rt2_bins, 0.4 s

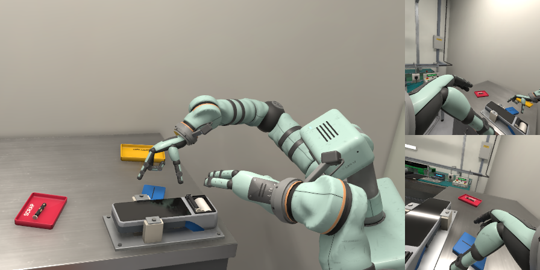R 616 -142 975, -3 53 -85, 100 9 2, 61, tips 13 -11 103, 13 89 104, 6 37 62. L 458 266 1200, 12 -83 -54, -98 -3 -18, 81, tips 13 10 103, 18 -89 104, 3 -89 105. Base. Camera 540 1086 1641, -1 -92 -40, -99 -4 12

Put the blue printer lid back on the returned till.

0 137 118 108 152 135 113 61 128 128 128 128 128 128 128 128 128 128 128 128 128 128 128 0 128 128 128 128 128 128 128 128 128 128 128 128
